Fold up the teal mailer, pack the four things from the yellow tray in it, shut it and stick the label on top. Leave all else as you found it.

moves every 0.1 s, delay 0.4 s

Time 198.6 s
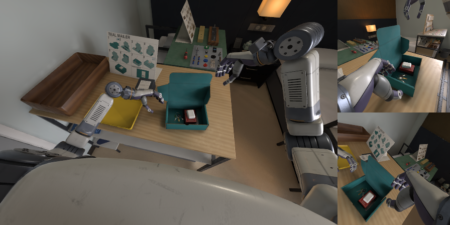C557 R551583351474596495476499597039t515520624i521574626m504574626r487574622l472576609e608593283 L480627342558576469436519425061t515491624i521415625m504415625r487415622l472412609e401618269 E511557

R450505523499512503500t500499500i500501500m500501500r500501500l500501500e470489521 L501494542489485490500t500501500i500499500m500499500r500499500
R460523514499507502500r500501500l500501500e483499508 L503495541489485490500
R474541506t500498500i500501500m500501500r500501500l500501500e494514495 L503495541489486490500i500499500l500499500
R487556500r500501500 L505495540488485490500
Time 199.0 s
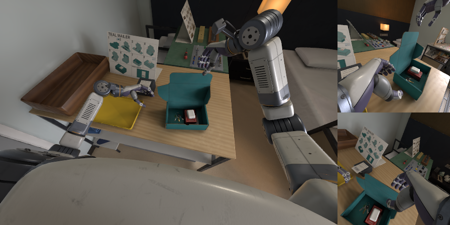C557 R532580362468595497496502600040t515519624i521575626m504575626r487575622l473577609e592590295 L473624355573562471454513412061t515491624i521415625m504415625r487414622l472412609e403618272 E511557

R493556498t500505500i500495500m500494500r500495500l500496500 L508495538489486491500t500501500i500499500m500499500
R497539498t500505500 L523495531493490494500
R498518499501500500500i500494500r500495500l500496500 L537495522
R499503499t500504500i500494500m500494500r500495500l500496500 L542496510
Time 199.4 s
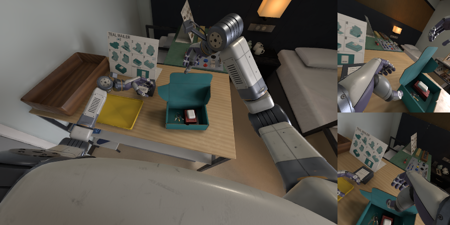C557 R521590366466594498502503600042t515518624i521576626m504575626r487576622l473578609e588593295 L474622369584549476470506405062t515492624i521415625m504414625r487414622l472411609e410619280 E511557

Ri500494500m500494500r500495500l500495500 L534498501
Rt500504500i500494500m500494500r500495500 L519499497
R500499499501500500500t500504500i500494500m500494500r500495500l500495500
Rt500504500i500494500m500494500r500495500l500495500
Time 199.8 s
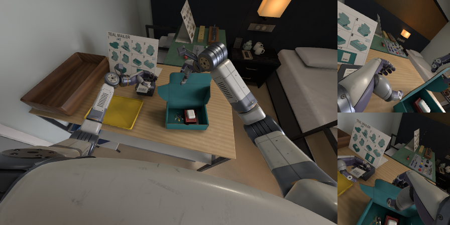C557 R519603365466594498502503600031t515523624i521569626m504569626r487570622l473574609e588598291 L486620380590540482481499402064t515492624i521414625m504414625r487414622l472411609e417619287 E511557

R500500499t500504500i500494500m500494500r500495500l500495500
R500500499t500504500i500494499m500494499r500494500l500495500
Rt500504500i500494499m500494499r500494500l500495500
R500500499501500500500t500504500i500494500m500494500r500494500l500495500
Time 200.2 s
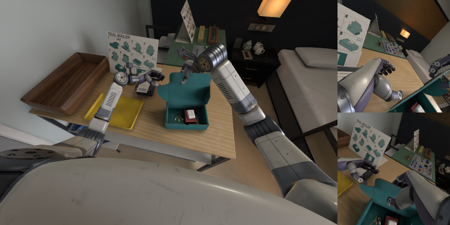C557 R519603365466594499502502600019t515527624i521562626m504561626r487564622l473567609e588599291 L490619380590541483481500402064t515492624i521414625m504414625r487414622l472411609e419620288 E511557

R500500499t500505500m500495500r500494500l500495500
R500500498t500505500i500496500r500494500l500494500
Rt500505500l500494500
Rt500505500l500495500 L500500499
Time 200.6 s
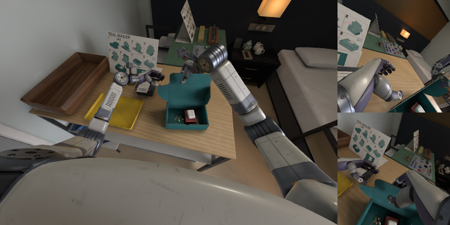C557 R519603365466594499502502600009t515531624i521555625m504555625r487558622l473562609e588599291 L490619380590541483481500402064t515492624i521414625m504414625r487414622l472411609e419620287 E511557

R500501499501500500500t500508498i499496499m500497499r500495500l500493500 L500500496
R500504498t502522491i499488495m501493496 L500500486500501500500
R500507498t504534482i498481490m501489494r501494497 L500500477500503501500
R500507498t505537479i498480489m501489494r502491496l501497499 L503500474501509503500
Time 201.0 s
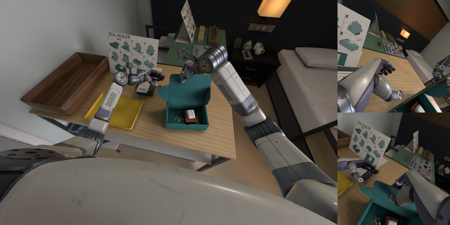C557 R519603364466594500502501600001t515535625i521552626m504552626r487552622l473555609e588599291 L490619380590541483481500402064t515492624i521414625m504414625r487414622l472411609e419620287 E511557

Rt505538479i497480490m501489495 L507500478501515505500
Rr502493497 L513500482502520506500
L517501484502521507500t500506500
R500505502499501500500 L523501483502519506500t500508501
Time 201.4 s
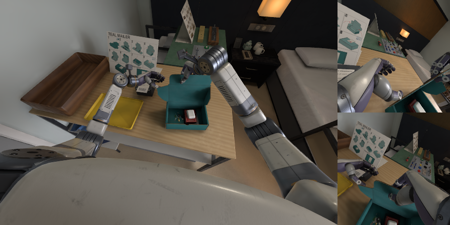C557 R519603364466594501502499600000t516538624i521549625m504550625r487550622l472550610e589600290 L490619374589542481479500402062t515491624i521414625m504414625r487414622l472411609e417621284 E511557

L528500483502517504500i500501500m500502500r500501500l500501500
L527500488t501506500
L523499495500504499500t502499500i500505500m500505500r500504500l500504500
L514500500498499498500i500504500
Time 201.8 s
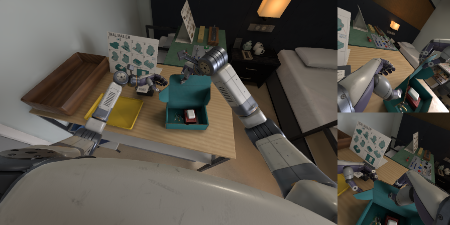C557 R519603364466594501502499600000t516537624i521549625m507549625r488549622l473549609e589600290 L495619366578549461456500410060t515488624i521414625m504414625r487414622l472411609e417618290 E511557

L508500500498498498500t502490500i500505500m500505500r500505500l500505500
L505500500498497498500t502496500i500501500m500501500r500506500l500506500
L504500500499496498500t502493500i500503500m500501500
L503501501498494497500t502492500i500504500m500502500r500505500l500505500
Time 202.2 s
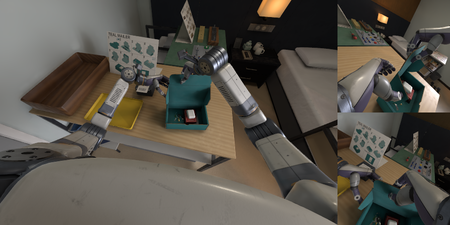C557 R519603364466594501502500600000t516537624i521549625m507549625r488549622l473549609e589600290 L504619362572551453445500416063t513495624i521417625m504417625r487416622l472414609e422618293 E511557

L502501501498491495500
L502502501497489493500t502492500i500504500m500503500r500503500l500503500
L502501501497487493500t502492500i500503500m500503500r500504500l500503500
L502502502496486492500t502492500i500503500m500504500r500504500l500503500
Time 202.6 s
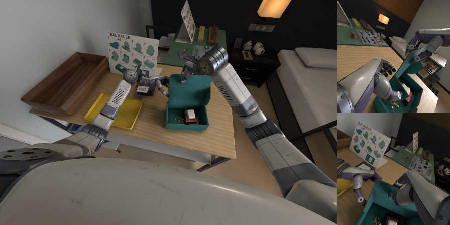C557 R519603364466594501502499600000t516538624i521549625m507549625r488549622l473549609e589600290 L506619362576547455449500414057t513492624i521421626m504420625r487423622l472421609e422619291 E511557

L502502502496485491500t502491499i500503499r500504500l500503500
L502503502497484490500t502492499i500504499m500503499r500503500l500503500
Rm498489494r501493496l502498499 L501502502497483490500t502492499i500504499m500503499r500503500l500504500
L501502502498483490500t502493500i500503500m500503500r500503500
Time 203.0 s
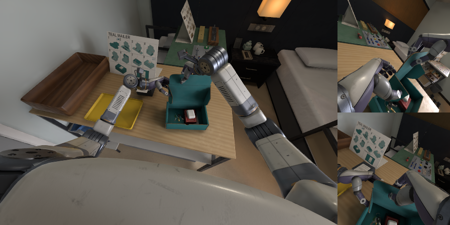C557 R519603364466594501502499600000t516538624i521549625m507549625r488549622l473549609e589600290 L507619362584540464461500408049t513488624i521425626m504423625r487426622l472424609e423624284 E511557

L501502502498483490500t501493500m500503500l500503500
Ri497481490m497488493 L501502502499486492500i500502500r500502500
L501501501499490494500t501493499i500503500m500503500r500503500l500503500
Lt501493499i500503500m500503500r500503500
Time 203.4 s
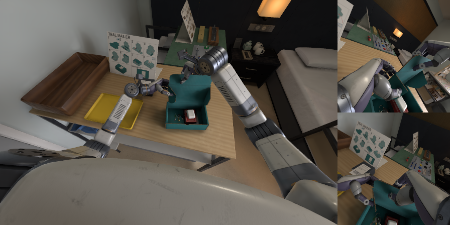C557 R519603364466594501502499600000t516537624i521549625m508549625r488549622l474549609e589600290 L507619363595526484483500401040t514484624i521429624m504427625r487431622l472429609e426629274 E511557

Rm500491495l501499499 L501501501l500503500
Lt502494500i500502500m500502500r500502500
L500501502t502494500i500502500m500502500r500502500l500502500
Rm502492496 Lt502493499i500502500m500502500r500502500l500502500
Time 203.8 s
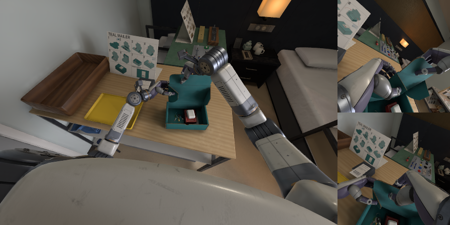C557 R519603364466594501502499600000t516538624i522549625m504549625r488549622l473549609e589600290 L508620364598518497497500400035t514480624i521432625m504430625r487434622l472431609e430632266 E511557

Lt501493499i500503500m500503500r500503500l500503500
Rr501492496l500499500 Lt501493499
Lt501493499i500502500m500502500r500502500l500502500
Li500502500m500502500r500502500l500502500
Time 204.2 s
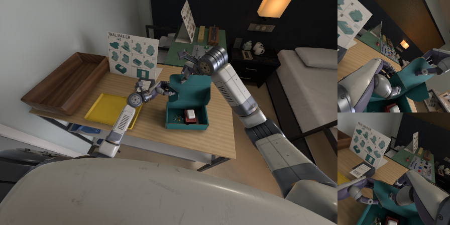C557 R519603364466594501502499600000t516538624i522549625m502549625r488549622l473550609e589600290 L508620364598517497497500400029t514478624i521434625m504433625r488436622l472434609e430632266 E511557

Lt501493499i500502500m500502500r500502500
Li500502500m500502500r500502500l500502500
Lt501493499i500502500m500502500r500502500
Ri497481490m502491495r503491495 Lt501492499i500502500m500502500r500502500l500502500
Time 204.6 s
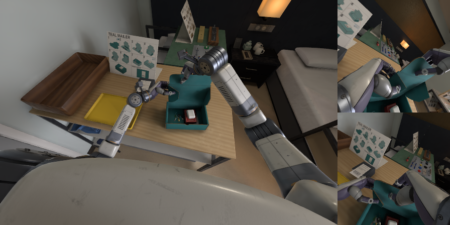C557 R519603364466594501502499600000t516538624i522549625m503550625r487549622l473550609e589600290 L508620364598517497497500400024t515475624i521437625m504436625r488439622l472437609e430632266 E511557

Lt501491498i500503499m500502499r500502500
Lt501490498i500504499m500503499r500502500l500502500
Rr501492496l500499499 Lt501489497i500504499m500503499r500502500l500502500
Lt501489498m500503500
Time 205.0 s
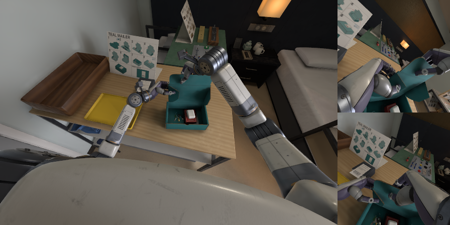C557 R519603364466594501502499600000t516538624i522549625m503550625r487549622l473550609e589600290 L508620364598517497497500400019t515473624i521440625m504438625r488442622l472439609e430632266 E511557

Lt501489497i500503499m500502500r500501500l501502500
Lt501489497i500503499m500503500r500502500
Lt501489497i500504499m500503500r500502500l500502500
Lt501488496i500504499l500502500
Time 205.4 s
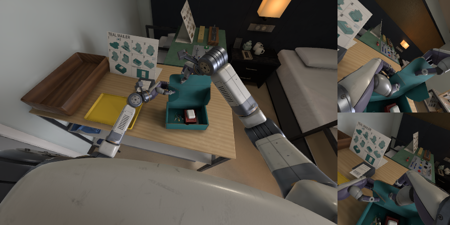C557 R519603364466594501502499600000t516538624i521549625m503550625r488549622l472550609e589600290 L508620364598517497497500400010t516467623i521444624m504442624r488444622l472442609e430632266 E511557

Lt501487496i499505499m500503499r500503499l500502500
Lt501485495i499506499m500503499l500502500
Lt501484494i499506498m500503499r501503499l500502500
Rt504537480m502490495 Lt502482494i500508498m500504499r501503499l500502500
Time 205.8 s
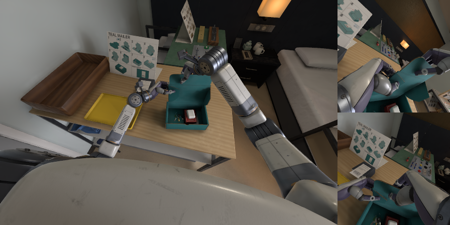C557 R519603364466594501502499600000t516538624i521549625m503550625r487549622l472550609e589600290 L508620364598517497497500400004t516465623i521446623m504444624r487445622l472443609e430632266 E511557

Rl499500500 Lt502480493i500508497m500504499l500502500
Lt502479492i500509497m500504499l501502499
Lt503477491i499510496m500505498r500503498l501502499
Lt503476491i499511496r500504498l501502499
R500505500t501520492i499490496m502495497r501496498 L500503502t503475490i499511495m500505498l500501500
R500504500t499500500i500499500m500499500r500499500 L500506503t503474489i499512495r500503499
R500502500t500498500i500502500m500502500r500502500l500502500 L501509504t503473488i499512494m500506497
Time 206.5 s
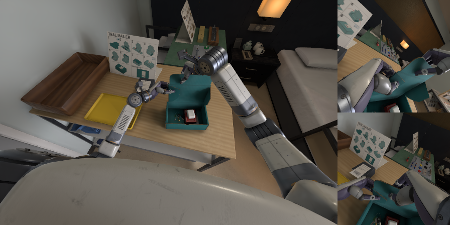C557 R519603364466594501502499600000t515538624i521549625m502549625r487549622l471550609e589600290 L508620364598517497497500400002t515464623i521448624m504447624r488446621l472446609e430632266 E511557

R500501500t500496500i500506501m499504500r500505500l501502499 L501510504t503472487i499513494l500502499
R501498500500500499500t500500499i500504500m500501499r500501499l500502500 L501511503t503471486
R502493498501500497500t500498500i500506501m500502500r500502499l500503500 L501510503t502469485
R502489497501500496500t500490500i500513499m499514499r500515501l499517501 Li498514493m501506497r501503499
R503487496502500495500t500491501i500517497m500515499r500515499l500518500 Lt500468484i498515492l499500500
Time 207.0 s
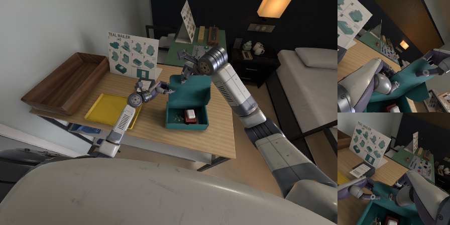C557 R519603364466594501502500600002t515535624i521551626m501553626r487552623l472552609e589600291 L508620365599516497497501400002t517465624i521448624m504447624r487447621l473447609e431632267 E511557

R503487496502500495500i500516496m502514498r501514498l501513500
R503487496502499495500t500496500i500518495r501506499l501508499 Lt500468483i499518491m501508496
R501489492502499494500t500496500i500507500m502503500r501504500l501504500
R500494485503500491500i500499502m502501501 Lt499467483i502520490m501509496l500501500
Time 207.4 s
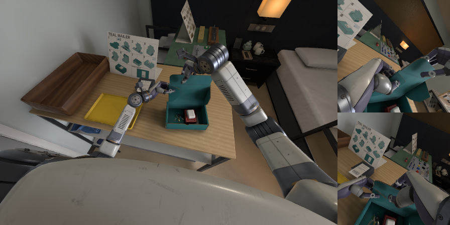C557 R520600363470595503502498600020t515528624i521563626m501564625r487565623l471565610e589598292 L508620365599517498498501400001t519463623i520447624m504447624r488447621l473447609e431632267 E511557

R499499477505501490500i500494503 Lt498466482
R498505471506501490500m501497500r500499500
R498512469507500493500i500496500r500497499
R499519470508500496500i500495500m500495499e512514483
